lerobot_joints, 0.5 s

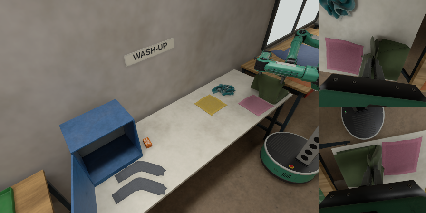R joints 97 7 -107 119 -92 72 -68, 364 58 248, 0 1 -100, 1 100 1, 7. L joints 90 22 -101 93 -90 80 70, 591 50 247, -1 1 -100, -2 -100 -1, 8. Torso joints 768. Base. Camera -194 1830 1326, 64 -40 -65, -59 -80 -8
{"right_j1.pos": 96.7, "right_j2.pos": 7.1, "right_j3.pos": -106.9, "right_j4.pos": 118.9, "right_j5.pos": -92.2, "right_j6.pos": 72.4, "right_j7.pos": -68.3, "right_grip.pos": 7, "left_j1.pos": 90.2, "left_j2.pos": 22.4, "left_j3.pos": -100.5, "left_j4.pos": 93.0, "left_j5.pos": -90.3, "left_j6.pos": 80.0, "left_j7.pos": 69.6, "left_grip.pos": 8, "t1.pos": 767.9, "forward.pos": 0.0, "left.pos": 0.0, "turn_left.pos": 0.0}

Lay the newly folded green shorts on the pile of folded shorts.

{"right_j1.pos": 94.0, "right_j2.pos": 13.4, "right_j3.pos": -112.2, "right_j4.pos": 123.5, "right_j5.pos": -99.8, "right_j6.pos": 67.9, "right_j7.pos": -68.1, "right_grip.pos": 4, "left_j1.pos": 87.0, "left_j2.pos": 16.0, "left_j3.pos": -102.0, "left_j4.pos": 88.0, "left_j5.pos": -92.8, "left_j6.pos": 78.3, "left_j7.pos": 71.5, "left_grip.pos": 7, "t1.pos": 767.0, "forward.pos": 0.1, "left.pos": 0.0, "turn_left.pos": 0.0}
